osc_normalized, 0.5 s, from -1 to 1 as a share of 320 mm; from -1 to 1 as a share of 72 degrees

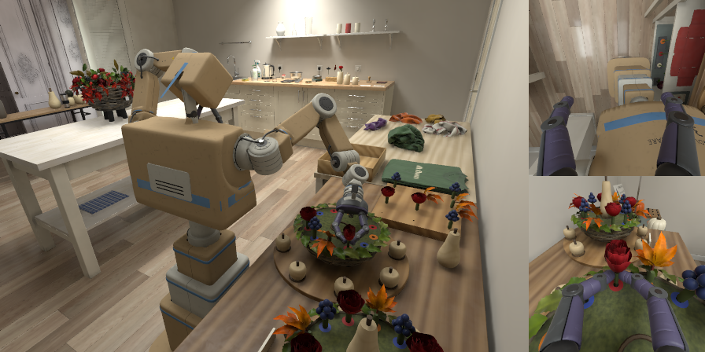R -5 -562 135, -90 -20 -39, -22 98 0, 4, tips 0 -11 145, 0 10 146. L 251 130 315, 0 0 -100, 0 -100 0, 126, tips 0 75 146, 0 -74 147. Base. Camera -697 -722 648, 77 48 -42, 51 -86 -4

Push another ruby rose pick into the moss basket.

[0.000, 0.000, 0.000, 0.000, 0.000, 0.000, 0.69, 0.000, -0.021, 0.001, 0.000, 0.022, 0.004, 0.000, 0.000, 0.000, 0.000, 0.000, 0.000, -1.00, 0.000, 0.000, 0.000, 0.000, 0.000, 0.000, 0.000, 0.000, 0.000]
